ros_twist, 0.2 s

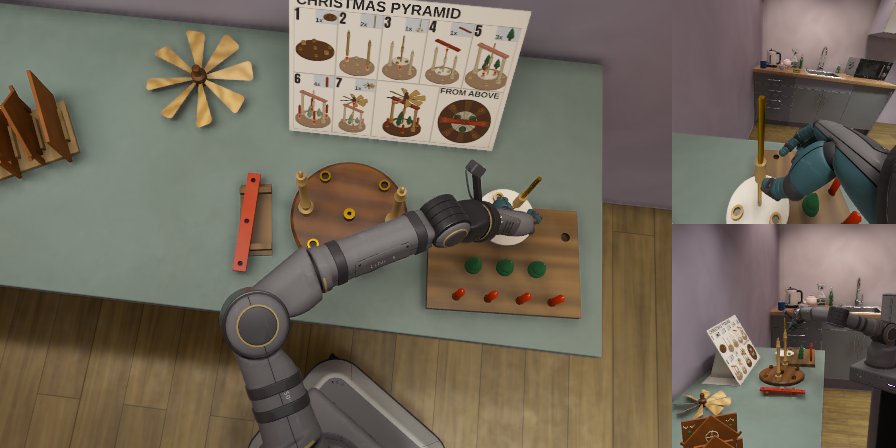R 100 -555 168, 14 -59 -79, -97 -25 1, 22, tips 13 15 104, 13 63 105, 6 37 62. Base. Camera 124 -114 1192, 18 -20 -96, -76 -65 -1

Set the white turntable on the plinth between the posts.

twist: {linear: {x: -0.001, y: -0.014, z: -0.017}, angular: {x: -0.02, y: -0.02, z: -0.03}}
gripper: {position: 0.025}
thumb: {thumb_x: -0.002, thumb_y: -0.007, thumb_z: 0.001}
index: {index_x: 0.000, index_y: 0.012, index_z: 0.000}
middle: {middle_x: 0.000, middle_y: 0.000, middle_z: 0.000}
cmd_vel: {linear: {x: 0.000, y: 0.000}, angular: {z: 0.00}}
